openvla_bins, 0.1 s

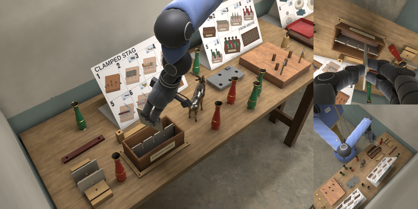R -7 34 943, -23 55 81, -57 60 -57, 0, tips 0 -12 176, 15 10 177, -15 10 177. Base. Camera 1748, -5 -71 -70

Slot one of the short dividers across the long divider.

137 128 144 131 137 142 0 128 128 128 128 128 128 128 128 128 128 128 128
